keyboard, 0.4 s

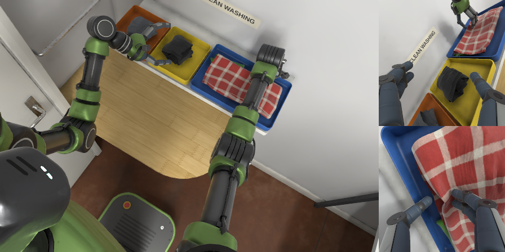R 389 898 573, 3 100 4, -66 5 -75, 38, tips 0 -28 146, 12 27 146, -12 27 146. L 6 796 624, 87 28 42, 11 72 -69, 111, tips 0 65 146, 12 -63 147, -12 -63 147. Base. Camera 1284, 11 93 36, 99 -11 0

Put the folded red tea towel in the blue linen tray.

R> a1 r5
